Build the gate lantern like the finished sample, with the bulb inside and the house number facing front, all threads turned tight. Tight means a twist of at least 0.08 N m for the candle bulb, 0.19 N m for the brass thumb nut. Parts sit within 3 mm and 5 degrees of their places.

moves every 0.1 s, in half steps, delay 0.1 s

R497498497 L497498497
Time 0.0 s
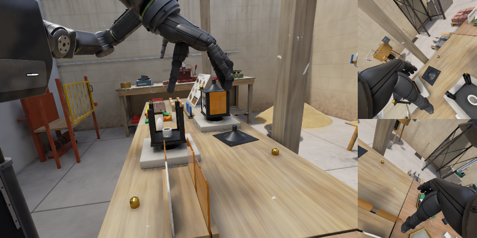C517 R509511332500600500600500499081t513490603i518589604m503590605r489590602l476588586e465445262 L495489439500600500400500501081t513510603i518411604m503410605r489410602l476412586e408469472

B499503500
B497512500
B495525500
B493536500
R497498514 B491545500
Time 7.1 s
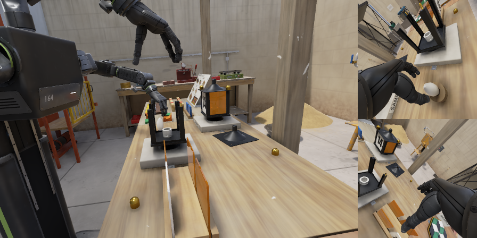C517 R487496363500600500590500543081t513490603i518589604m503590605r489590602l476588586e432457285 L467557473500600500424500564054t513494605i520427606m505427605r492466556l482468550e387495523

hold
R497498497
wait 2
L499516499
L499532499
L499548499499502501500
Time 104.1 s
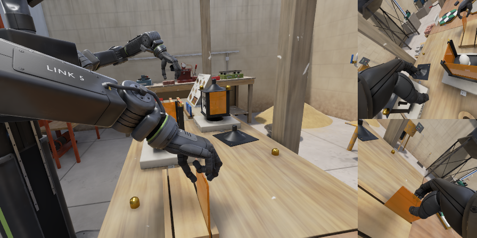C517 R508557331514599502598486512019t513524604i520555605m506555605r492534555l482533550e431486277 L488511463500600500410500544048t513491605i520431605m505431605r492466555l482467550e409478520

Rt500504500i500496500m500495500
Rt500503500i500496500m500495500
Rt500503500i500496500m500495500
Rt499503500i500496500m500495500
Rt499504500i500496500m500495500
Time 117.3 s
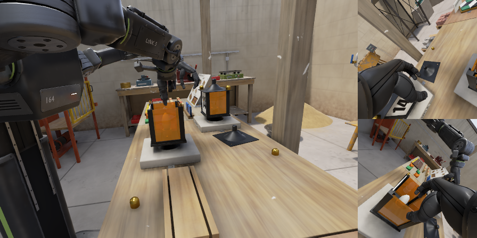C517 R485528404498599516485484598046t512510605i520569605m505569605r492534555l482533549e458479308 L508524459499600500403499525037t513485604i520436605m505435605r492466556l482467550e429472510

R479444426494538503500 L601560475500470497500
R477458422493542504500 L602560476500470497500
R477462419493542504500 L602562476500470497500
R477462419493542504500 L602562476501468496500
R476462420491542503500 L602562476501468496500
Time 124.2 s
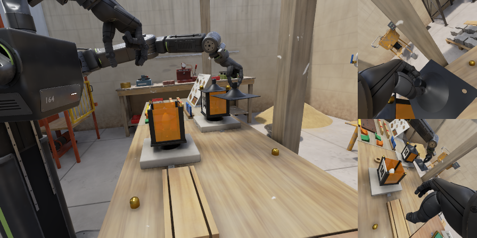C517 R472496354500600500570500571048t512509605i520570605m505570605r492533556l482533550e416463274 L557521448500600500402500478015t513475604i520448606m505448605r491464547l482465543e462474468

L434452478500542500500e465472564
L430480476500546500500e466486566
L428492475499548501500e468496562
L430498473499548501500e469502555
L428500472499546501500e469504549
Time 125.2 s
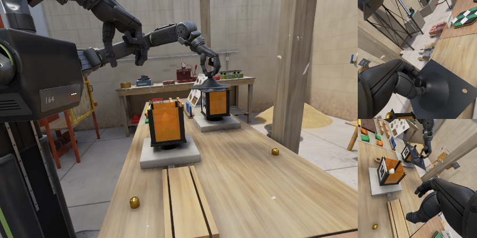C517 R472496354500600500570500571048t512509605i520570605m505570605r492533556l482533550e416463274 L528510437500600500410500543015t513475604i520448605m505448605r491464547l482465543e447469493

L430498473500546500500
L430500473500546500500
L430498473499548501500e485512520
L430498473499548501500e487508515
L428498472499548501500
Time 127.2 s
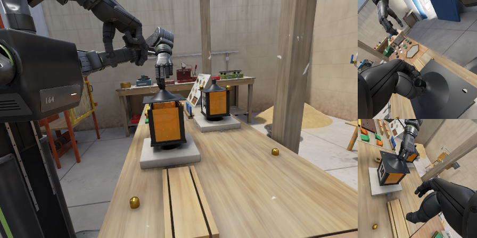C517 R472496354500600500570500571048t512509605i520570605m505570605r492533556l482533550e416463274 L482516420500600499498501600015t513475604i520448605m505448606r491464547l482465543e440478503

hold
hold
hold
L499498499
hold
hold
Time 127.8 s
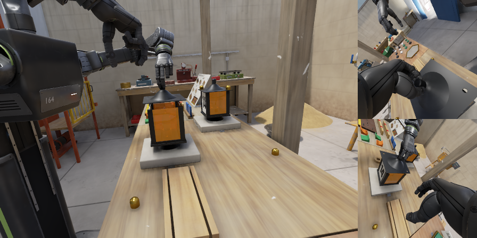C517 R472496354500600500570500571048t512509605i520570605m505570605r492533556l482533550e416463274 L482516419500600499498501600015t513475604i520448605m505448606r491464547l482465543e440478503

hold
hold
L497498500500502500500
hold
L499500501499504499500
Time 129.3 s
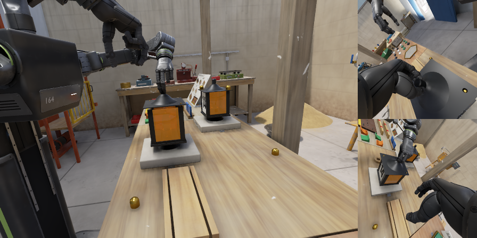C517 R472496354500600500570500571048t512509605i520570605m505570605r492533556l482533550e416463274 L482520419501600499502501600015t513475604i520448605m505448606r491464547l482465543e441480503

L497510500t501485495i498511496m500505498
L497510500
L497506500
hold
L497496500
hold
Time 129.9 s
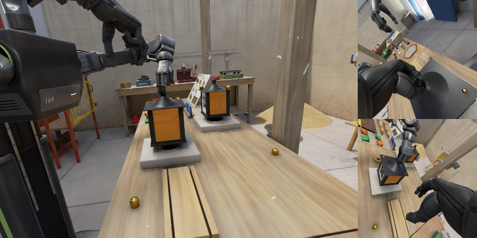C517 R472496354500600500570500571048t512509605i520570605m505570605r492533556l482533550e416463274 L482522419501600499502501600014t512475604i520449605m505448605r491464547l482465543e441481503

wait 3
L499498501
L499500501t502488497i498508497m500504499
Lt500496499i499503499m500501499
Lt500501500i500499500m500499500
Lt500501500i500499500m500499500
Lt500502500i500498500m500498500
L497498500t500502500i500498500m500498500
Lt500506500i500494500m500493500r500501501l500500501
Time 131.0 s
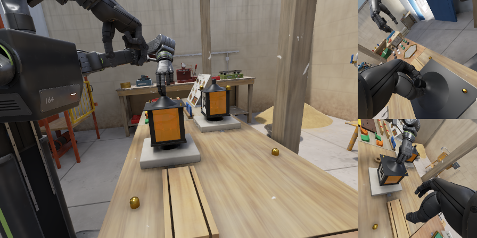C517 R472496354500600500570500571048t512509605i520570605m505570605r492533556l482533550e416463274 L482522419501600499502501600019t512478604i520446605m505446606r491464547l482465543e441481503

Lt500505500i500494500r500502503l501502502
Lt500503500r500501505l500502504
Lr500501504l500501503
Ll500500502
Lt501500500r500500502l500500501
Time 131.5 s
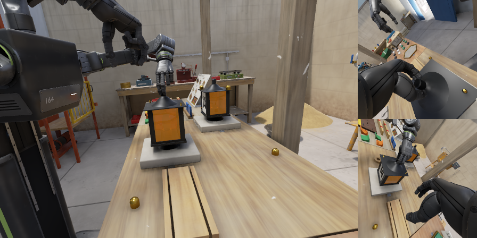C517 R472496354500600500570500571048t512509605i520570605m505570605r492533556l482533550e416463274 L482522419501600499502501600030t512482604i520440605m505439606r492466552l482467547e441481503

R497500497t500502500i500497500m500497500 Ll500500501
R503504480500504500500t500504500i500495500m500495500 Lr500500502l500500501
R511510459500510500500t500504500 L499494501t500502500i500497500m500498500r500500502l501500501
R520518428500516500500t500501500i500499500m500499500 L497480500t500503500m500497500l501500501
R524524404500520500500t501512498i500495500m500495499r500500499 L496462499r500500502l501500501
R529528389500524500500t500502500i500499500m500499500r500501500 L496444493500498500500r500500501l500500501
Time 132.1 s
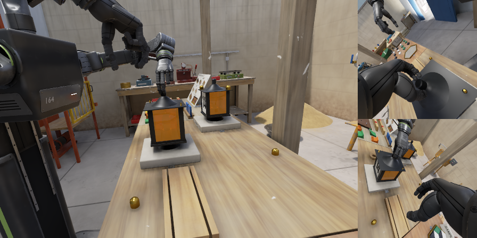C517 R475498345500600500575500567041t512512605i520565605m505566605r492533556l482533550e413467272 L482520419501600498502502600034t513484604i520437605m505437606r492466555l482467548e441481503

R532530383500526500500t501509499i500495500m500495499r500500499l501500500 L493436481499494499500t500502500i500498500m500499500l500500502
R532530383497526500500t500496500i500502500m500502500r500500501 L484448452500486500500
R532530383497526500500 L476468420500476500500e526456461
R530530385497526500500 L469482396501468501500
R529528389499524499500i500501500 L467488388500464500500
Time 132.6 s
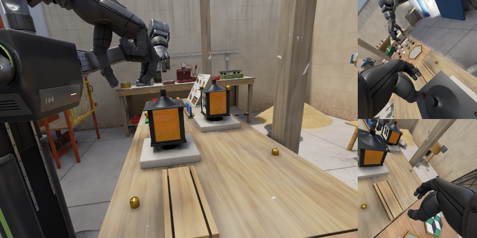C517 R481504322500600501585500553035t513516604i520564605m505564605r492534556l482533550e404480266 L480510412501600499494501600038t512486604i520435605m505436606r492466555l482467550e443475499

R524522410499520499500r500500499 L465492383499464501500
R517516437499514499500 L464492385499464501500e534436414
R509508466 L465492389499466501500e529432403
L468492398500468500500
R499498499 L473494417499474499500
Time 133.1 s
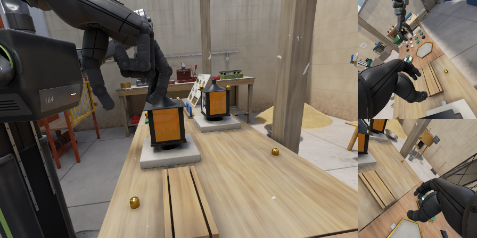C517 R487510303500600500591500540038t513514604i520565605m505565605r492534555l482533550e399485265 L473508384500600500465500593038t512486604i520435605m505436606r492466555l482467550e451461482

L481494440499480499500
L488496467
hold
hold
hold
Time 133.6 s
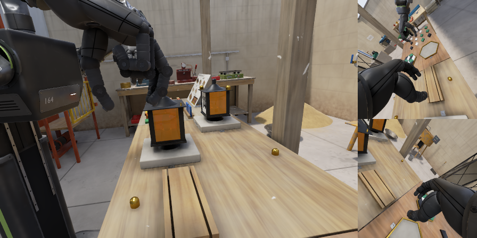C517 R487510303500600500592500540038t513514604i520565605m505565605r492534555l482533550e399485265 L470507373500600500454500589038t512486604i520435605m505436606r492466555l482467550e453454469

hold
hold
hold
L499500504
hold
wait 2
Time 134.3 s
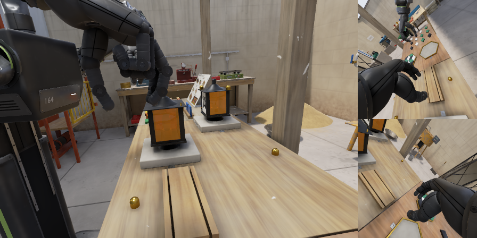C517 R487510303500600500592500540038t513514604i520565605m505565605r492534555l482533550e399485265 L470507373500600500454500589038t512486604i520435605m505436606r492466555l482467550e453454469

hold
B500500505
L497498503 B499499513
B498498522
B497497530
B496496538
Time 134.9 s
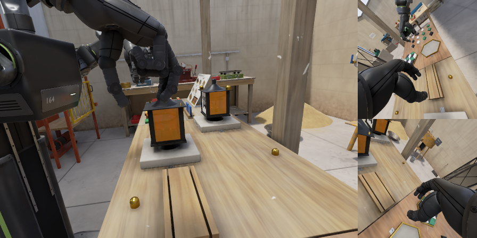C517 R491510308500600500589500545038t513514604i520565605m505565605r492534555l482533550e404485266 L470507378500600500450500587038t512486604i520435605m505436606r492466555l482467550e450454472

B496495546
B496495554
B495494560
B494493566
B494493571
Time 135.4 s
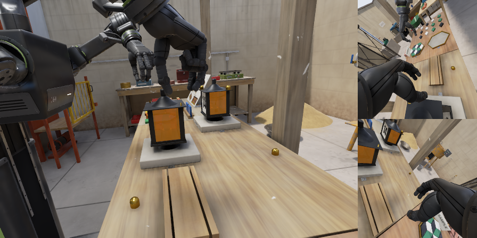C517 R503510330500600500579500562038t513514604i520565605m505565605r492534555l482533550e425485271 L469507394500600500434500575038t512486604i520435605m505436606r492466555l482467550e432454482

B494493575
B494492577
B493492579
B493492580
B493492581
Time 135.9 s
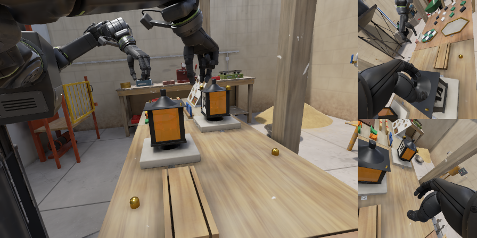C517 R512510367500600500557500582038t513514604i520565605m505565605r492534555l482533550e454485287 L461507418500600500415500553038t512486604i520435605m505436606r492466555l482467550e401454491

B494492580
B494492578
B494492574
B494493570
B494494565
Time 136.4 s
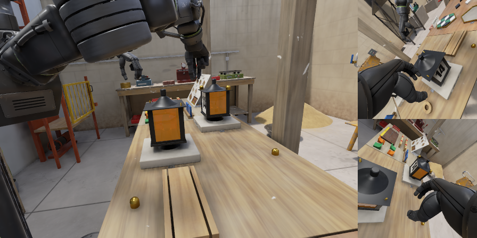C517 R511510405500600500531500595038t513514604i520565605m505565605r492534555l482533550e479485312 L447507439500600500403500525038t512486604i520435605m505436606r492466555l482467550e367454491

B495494560
B495495554
B496496546
B497496538
B498497530
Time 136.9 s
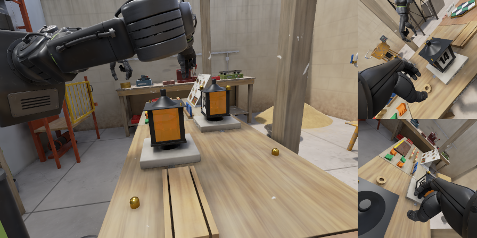C517 R503510430500600500510500599038t513514604i520565605m505565605r492534555l482533550e492485334 L433507450500600500400500505038t512486604i520435605m505436606r492466555l482467550e344454484

B498498522
B499499513
hold
hold
hold
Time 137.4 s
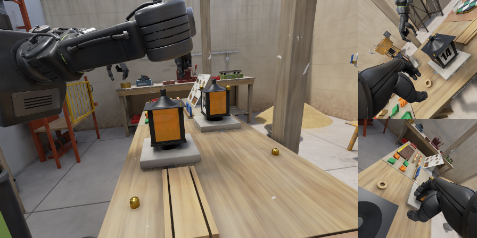C517 R500510437500600500505500600038t513514604i520565605m505565605r492534555l482533550e495485342 L429507453500600500400500499038t512486604i520435605m505436606r492466555l482467550e336454481

hold
hold
R511508492500508500500
R531520484500516500500
R557538473500528500500
R576550466500536500500
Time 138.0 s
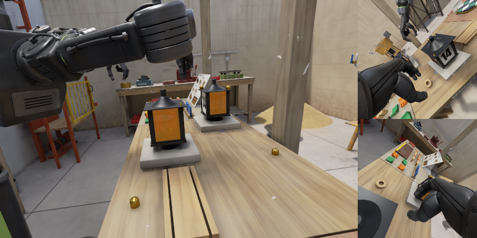C517 R502511436500600500509500600038t513514604i520565605m505565605r492534555l482533550e495486341 L429507453500600500400500499038t512486604i520435605m505436606r492466555l482467550e336454481

R586556462500542500500
R590558461499544499500
R591560459499544499500
R593560458499546499500
R593560458500546497500
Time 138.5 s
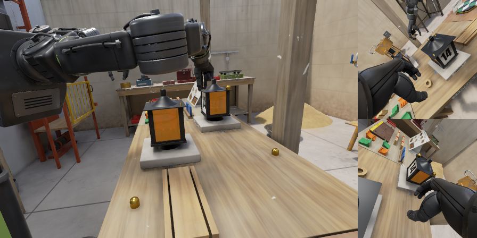C517 R522524428499600500539500592038t513514604i520565605m505565605r492534555l482533550e493492335 L429507453500600500400500499038t512486604i520435605m505436606r492466555l482467550e336454481

R593560458500546497500
R594560459500544497500
R594560459499544499500
R593560461499546499500
R591558459500546497500
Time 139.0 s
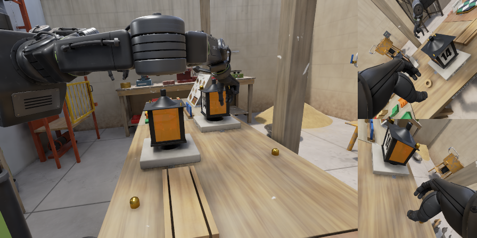C517 R543538419499600500568500573038t513514604i520565605m505565605r492534555l482533550e493493335 L429507453500600500400500499038t512486604i520435605m505436606r492466555l482467550e336454481

R593558458500546497500
R593558458500546497500
R594560459500546497500
R593560461500544497500
R591562462499544499500
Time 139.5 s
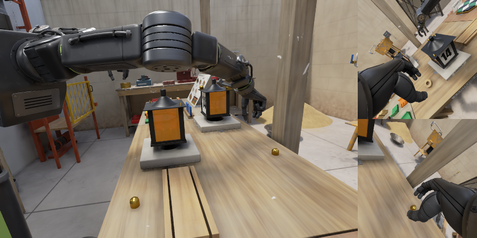C517 R562550411499600500588501548038t513514604i520565605m505565605r492534555l482533550e496491343 L429507453500600500400500499038t512486604i520435605m505436606r492466555l482467550e336454481

R586564465499542499500
R567568472500534497500
R544572482500522497500
R521566490500512497500
R509556497
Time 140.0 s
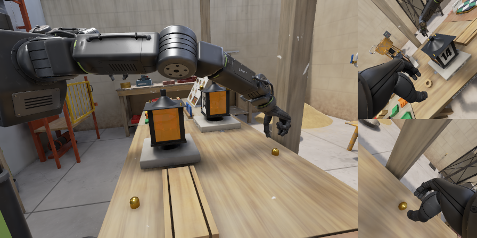C517 R581566403499600500598501520038t513514604i520565605m505565605r492534555l482533550e499495362 L430507453500600500400500499038t512486604i520435605m505436606r492466555l482467550e336454481

R500534500
hold
hold
hold
hold
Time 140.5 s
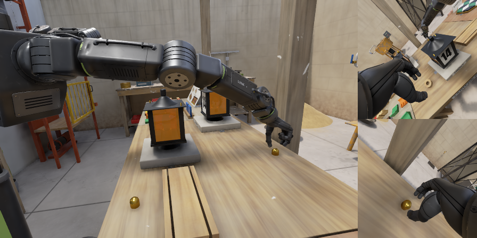C517 R583575402500600500599500516038t513514604i520565605m505565605r492534555l482533550e499500367 L429507453500600500400500499038t512486604i520435605m505436606r492466555l482467550e336454481

hold
hold
R494494500
hold
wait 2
R496516501
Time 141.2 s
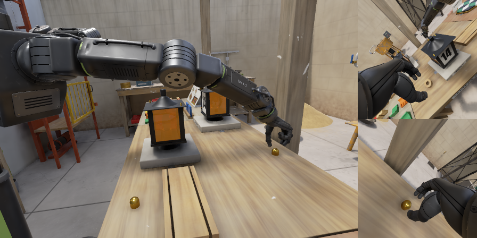C517 R583575402500600500599500517038t513514604i520565605m505565605r492534555l482533550e499500367 L429507453500600500400500499038t512486604i520435605m505436606r492466555l482467550e336454481

R496532504
R497542506
R497540506501502499500
R496526501
hold
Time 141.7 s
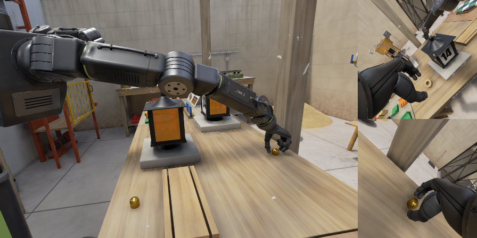C517 R583583404500600500599500516038t513514604i520565605m505565605r492534555l482533550e498506372 L430507453500600500400500499038t512486604i520435605m505436606r492466555l482467550e336454481

hold
Rt500502500i500498500m500498500
Rt500504500i500495500m500496500
R497498500
Rt500504500i500496500m500496500
Ri500496500m500496500
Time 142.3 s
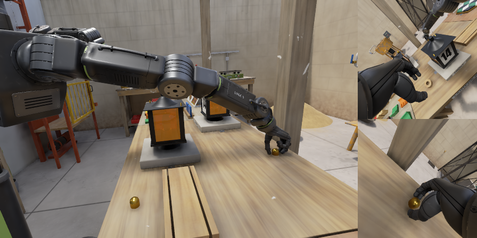C517 R583583403500600500599500516032t513517604i520561605m505562605r492534555l482533550e497508373 L429507453500600500400500499038t512486604i520435605m505436606r492466555l482467550e336454481

Rt500503500i500496500m500496500
Rt500503500i500496500m500496500
Ri500496500m500496500
Rt499503500i500496500m500496500
Rt499503500i500496500m500496500
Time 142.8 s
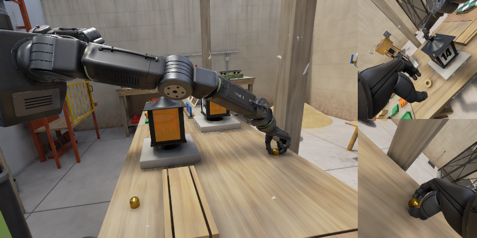C517 R584584404500600500599500516022t513521604i520555605m505556605r492534555l482533550e497508374 L429507453500600500400500499038t512486604i520435605m505436606r492466555l482467550e336454481

Rt500499500i500495500m500496500
Rt500502500i500499500m499500500
Rt501507498i499498499m500499499r500500499l500500499
Rt501513497i499497498m500498498r500500497l500500498
Rt501513497i499496498m500496498
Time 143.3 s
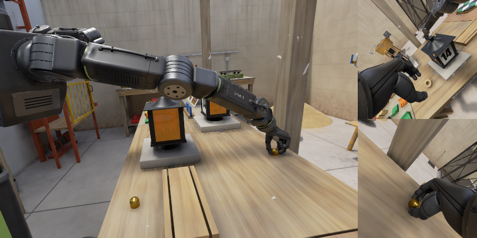C517 R584584404500600500599500516020t513521604i520553605m505554605r492534555l482533549e497508374 L429507453500600500400500499038t512486604i520435605m505436606r492466555l482467550e336454481

Ri499494498m500495498l500500498
Rr500500498l500500498
Rr500500498
Rr500500498l501501498
hold
R494492500r500500498l500501498
R494476500
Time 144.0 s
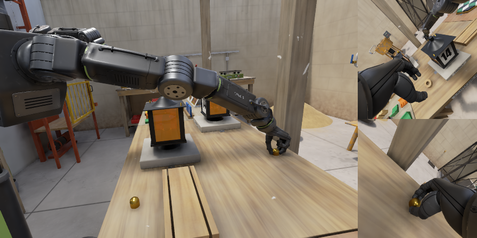C517 R584584404500600500599500516018t513523604i520553605m505554604r492533551l482534546e497508374 L429507453500600500400500499038t512486604i520435605m505436606r492466555l482467550e336454481

R494458500500498500500
R490444498500496500500r500501498l500501498
R482436498500492500500
R463426502500482500500
R446420508500470500500
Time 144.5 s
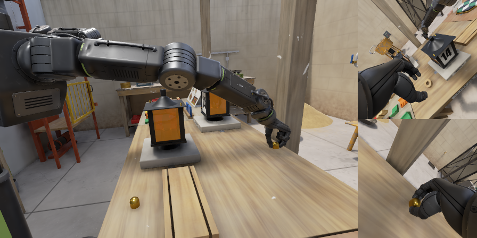C517 R583577404500600500599500517018t513523604i520553605m505554604r492534548l482535543e499500367 L430507453500600500400500499038t512486604i520435605m505436606r492466555l482467550e336454481

R433416512500460500500r500501500
R426414513501456501500
R423414513501454501500
R423414513501454501500
R425414511500454500500r499501499
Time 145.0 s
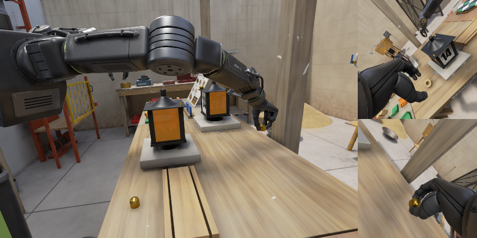C517 R569558406500600500590500544018t513523604i520553605m505554604r492535547l482536542e496492345 L429507453500600500400500499038t512486604i520435605m505436606r492466555l482467550e336454481

R425414511499454501500
R425414511499454501500
R423414513500452503500
R425416514501452501500
R425416514500452503500
